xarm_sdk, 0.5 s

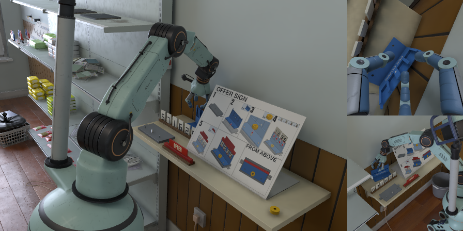R 595 308 984, 18 41 -90, 98 -13 14, 43, tips 0 -31 146, 25 14 146, -25 15 146. Base. Camera -404 -780 1527, 57 72 -38, 79 -61 3
arm.set_servo_cartesian([594.9, 307.9, 984.2, 171.1, -24.9, 86.2])
arm.set_gripper_position(258)
arm.move_thumb(0.0, -30.6, 146.2)
arm.move_index(24.8, 14.4, 146.1)
arm.move_middle(-25.4, 14.6, 146.0)
base.move(0.0, 0.0, 0.0)

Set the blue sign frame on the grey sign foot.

arm.set_servo_cartesian([613.8, 261.8, 958.2, 159.9, -16.4, 85.4])
arm.set_gripper_position(201)
arm.move_thumb(0.0, -25.8, 146.7)
arm.move_index(22.0, 13.4, 146.4)
arm.move_middle(-22.4, 12.5, 146.3)
base.move(-0.1, 0.1, 0.0)
